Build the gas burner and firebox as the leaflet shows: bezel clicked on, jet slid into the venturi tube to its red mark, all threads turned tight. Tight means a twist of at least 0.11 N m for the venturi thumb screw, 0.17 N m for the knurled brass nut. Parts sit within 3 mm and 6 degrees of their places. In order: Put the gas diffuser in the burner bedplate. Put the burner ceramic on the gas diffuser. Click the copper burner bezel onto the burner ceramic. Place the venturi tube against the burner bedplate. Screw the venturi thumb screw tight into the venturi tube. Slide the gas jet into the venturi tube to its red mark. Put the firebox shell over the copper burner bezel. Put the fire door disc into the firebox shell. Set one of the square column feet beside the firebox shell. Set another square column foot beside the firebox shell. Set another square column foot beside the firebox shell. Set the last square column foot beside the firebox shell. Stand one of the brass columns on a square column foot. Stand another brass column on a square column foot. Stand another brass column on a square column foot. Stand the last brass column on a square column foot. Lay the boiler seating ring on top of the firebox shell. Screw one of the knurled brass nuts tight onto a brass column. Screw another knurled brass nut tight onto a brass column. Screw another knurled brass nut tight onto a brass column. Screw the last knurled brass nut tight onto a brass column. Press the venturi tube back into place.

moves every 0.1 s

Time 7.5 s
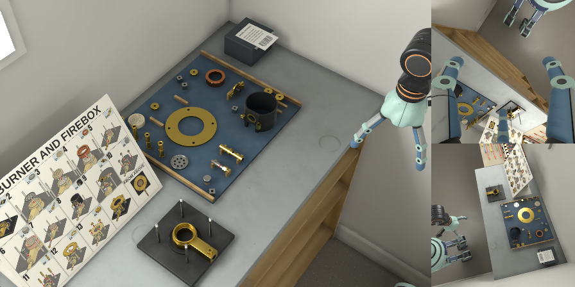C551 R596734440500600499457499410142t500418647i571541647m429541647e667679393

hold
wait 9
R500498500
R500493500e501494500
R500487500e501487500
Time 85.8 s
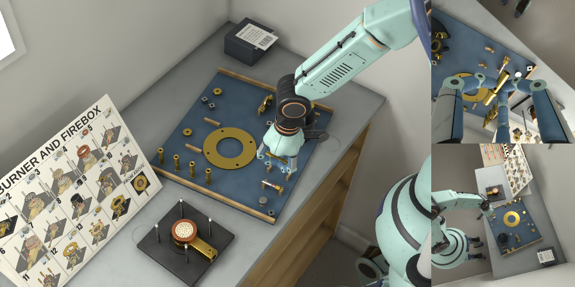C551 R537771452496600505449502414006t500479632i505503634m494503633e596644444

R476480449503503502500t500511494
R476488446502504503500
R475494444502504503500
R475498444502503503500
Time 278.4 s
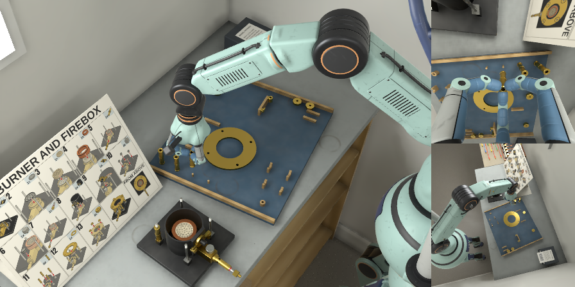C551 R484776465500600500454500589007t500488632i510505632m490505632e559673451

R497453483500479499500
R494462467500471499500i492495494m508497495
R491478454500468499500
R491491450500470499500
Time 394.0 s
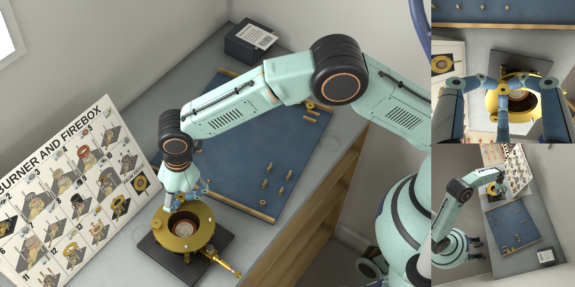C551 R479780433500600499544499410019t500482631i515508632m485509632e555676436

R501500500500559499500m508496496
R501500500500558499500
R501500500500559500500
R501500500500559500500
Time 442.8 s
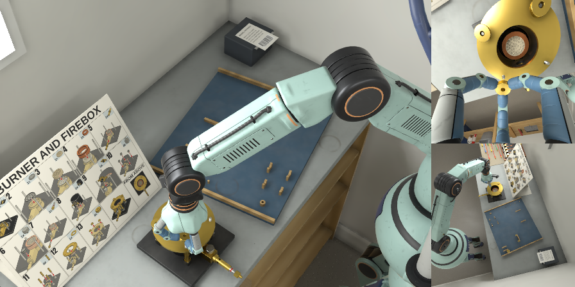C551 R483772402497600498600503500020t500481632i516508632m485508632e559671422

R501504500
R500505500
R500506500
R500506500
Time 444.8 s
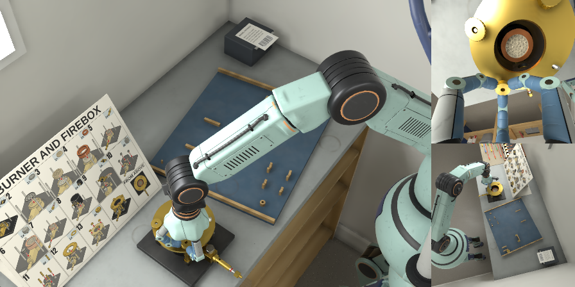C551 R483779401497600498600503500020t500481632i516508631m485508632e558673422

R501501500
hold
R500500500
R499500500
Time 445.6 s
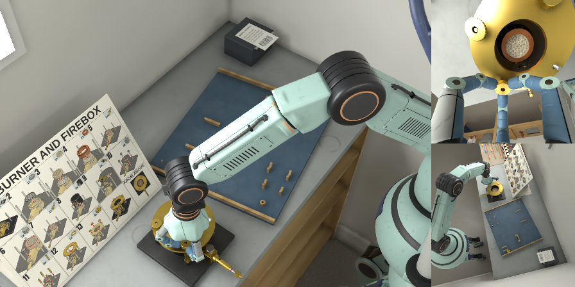C551 R483779401497600498600503500020t500481632i516508632m485508632e558673421

R501500500
Rt500504498i493496496m506498497
Rt500503499i494497497m505498498
R500500500
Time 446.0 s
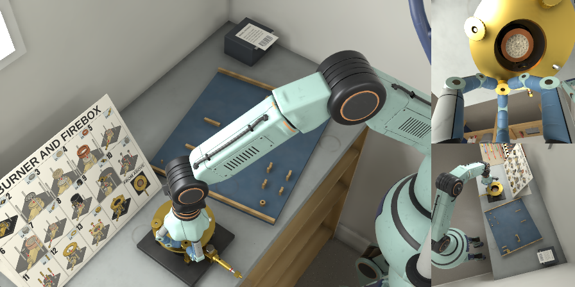C551 R483779401496600498600504500020t500481632i516508632m485508632e558673422

hold
Ri494497496
R500501500
R500503500
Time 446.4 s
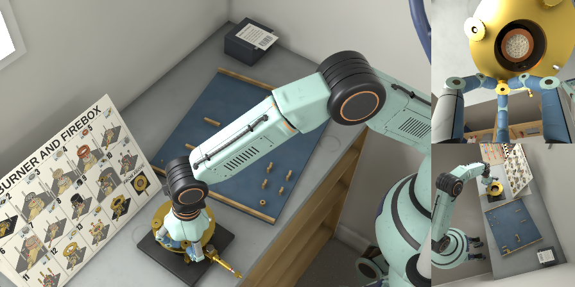C551 R483779401496600498600504500020t500481632i516508632m485508632e558673422

R500504500
R500503500
R500500500t500505498m506498497
hold
Rt500505497
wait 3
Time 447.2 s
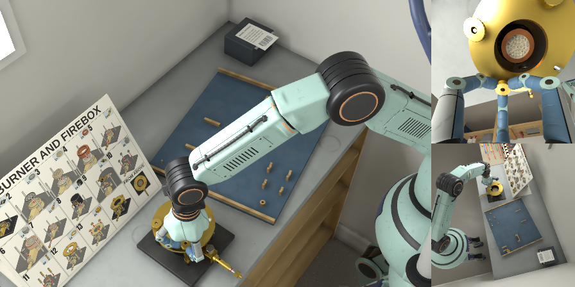C551 R483780401496600498600503500019t500482632i516508631m485508632e557674422

R500498500500523497500t500503498i495497497m504498497
R500497500501547495500
R500498500501556497500t500504498i494497497m505498497
R501498500500558499500t500505497i493497496m506497496
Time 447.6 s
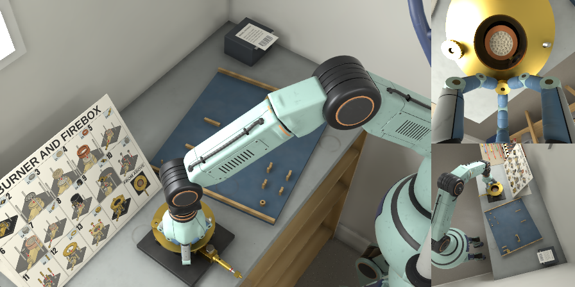C551 R483780401501600500585499447020t500481632i516508632m485508632e556675421

R501498500499559500500t500506497i492496496m507497496
R501499500500559500500t500506496i492496495m507496495
R501498500500559499500
R501498500500558499500
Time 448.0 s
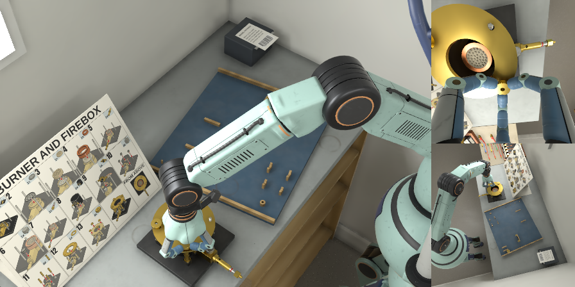C551 R483780401501600499510499401019t500481632i515508632m485507632e556675421

R502499500500558500500m508497495
R502498500500558500500
R502498500500557500500
R502499499500559500500
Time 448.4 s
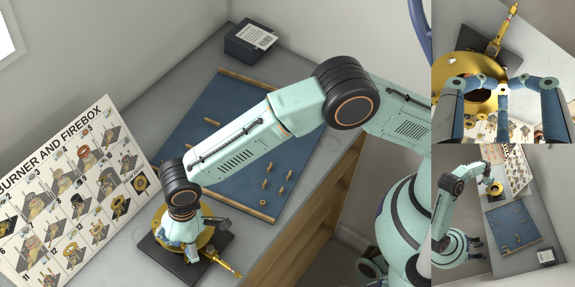C551 R483780402501600500430500428019t500482632i515508632m485508632e556676421

R502498499500559500500
R502498499499558500500
R501498499500558500500
R501498499500558500500
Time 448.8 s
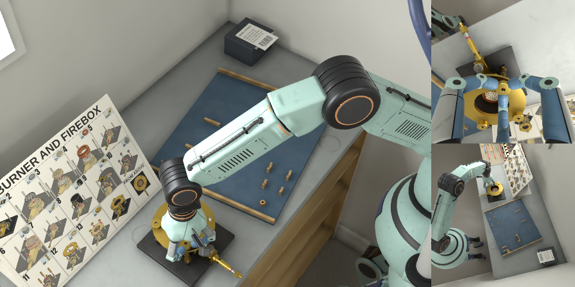C551 R483780402501600500401501511019t500482631i515508632m485509632e556676421

R501499498500558500500
R501499499500558500500
R501498499500559500500
R501498498500558500500
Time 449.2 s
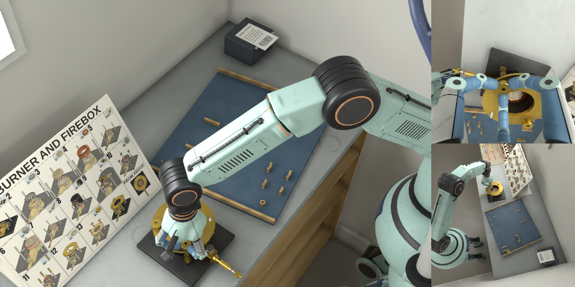C551 R483780402501600500445501584019t500482631i516508632m485509632e556676421

R501499498500559500500
R500499499500557500500
R500498499500558500500
R500498499500559500500
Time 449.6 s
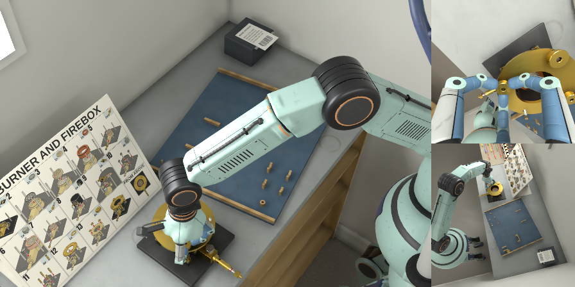C551 R483780402501600499520500598019t500482631i516508632m486509632e556676421

R500499499500559500500
R500499499500554500500
R500498499500533500500
Rt500504498i491496494m506494495
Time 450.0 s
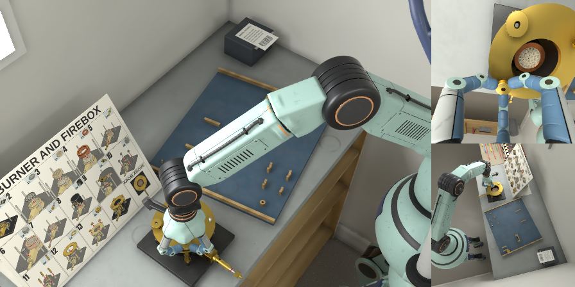C551 R483780401501600499585500552019t500482631i516508632m486509632e556676421

hold
hold
R500500500500500500500
hold
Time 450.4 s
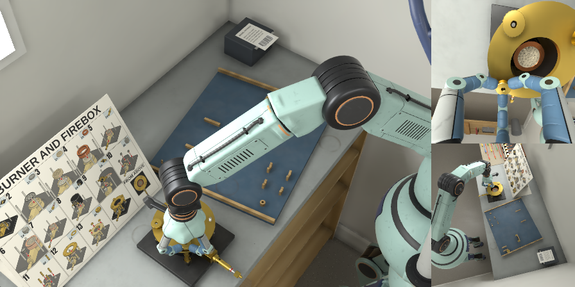C551 R483780402501600499587500549019t500482632i516508632m485507632e556676421

hold
hold
R500500500m507497496
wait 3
Rt500503498i494497497m505497497
Rt500501499i498499499m502499499
Rt500499500i501501500m499501500
Rt500497500i503502500m497502500
hold
hold
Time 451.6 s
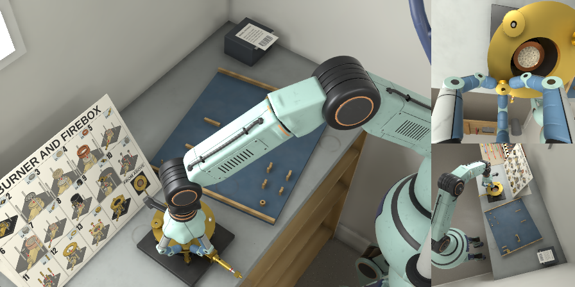C551 R483780401501600499587500549025t500479632i518510632m483509632e556676421

R500500500500495500500m498501500
R500499500500473501500
R500499500500452501500m499501501
R501499499500443500500t500500501
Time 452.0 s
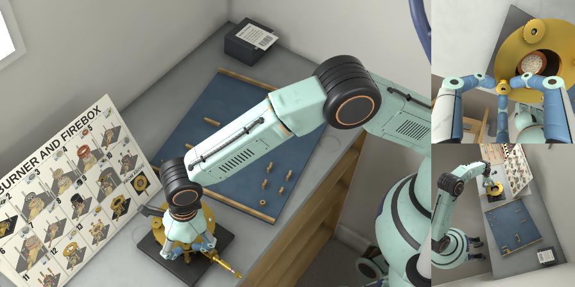C551 R483780402500600499562500578027t500478632i519510632m481510632e556675421

R500500500500442500500
R500500500500441500500
R500500500500441501500i500501501
R500500500500442501500
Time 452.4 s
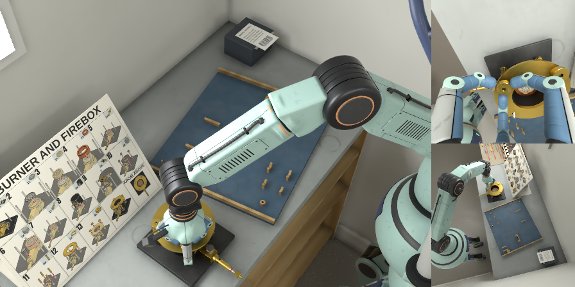C551 R483780401501600499478501598028t500478633i519511632m481510633e556675421

R500500500500442500500
R500500500500441500500
R500500500500442500500
R500500500500443500500
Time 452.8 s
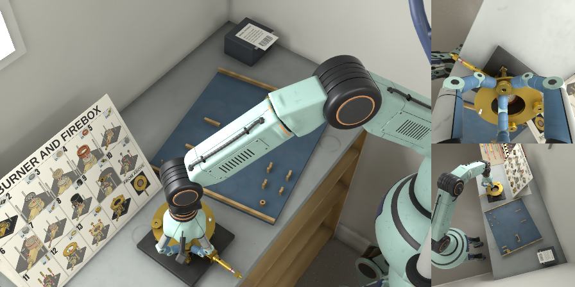C551 R483779401501600499410501544028t500478633i519511633m481510633e556675421

R500500500500442500500
R500500500500442500500
R500500500500442500500m500501500
R500500500500442501500
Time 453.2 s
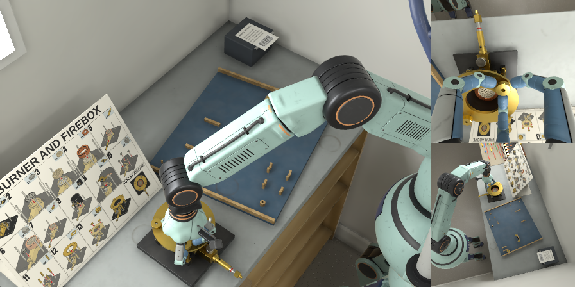C551 R483780401501600499409501458028t500478633i519511633m481511633e556675421

R500500500500441501500
R500500500500442500500
R500500500500442500500
R500500500500441500500
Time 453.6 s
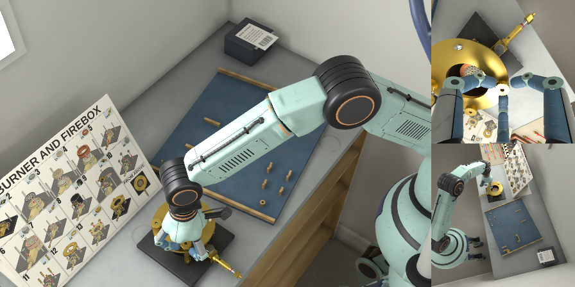C551 R483780401501600499475499403028t500478633i519511633m481511633e556675421

R500500500501441501500
R500500500500442501500
R500500500500441500500
R500500500500441500500
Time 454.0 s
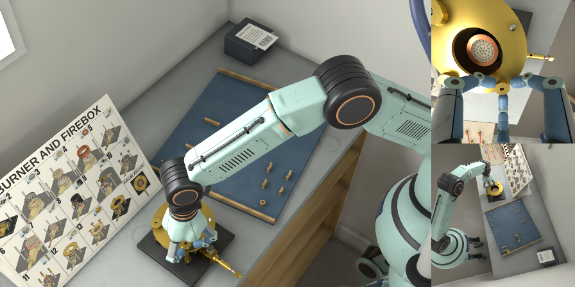C551 R483779401501600499560499420028t500478633i519511633m481511633e556675421

R500500500500442500500
R500500500500443501500
R500500500500447501500t500505500i495497500m505497500
R500500500500469500500
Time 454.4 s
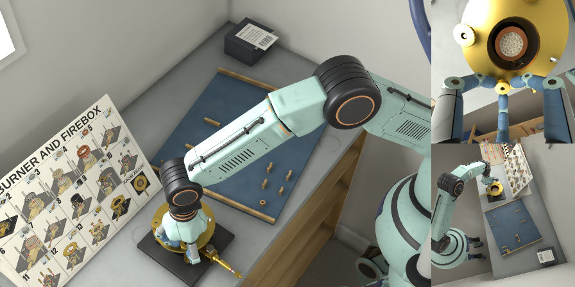C551 R483779401501600499600499494026t500480633i518511633m482511633e556675421

R500500500t500502499i498498499m502498499
R500500500500499500500t500501498i498498498m502499498
Rt500503496i495496495m504497495
Rt500506496i492495494m507496495
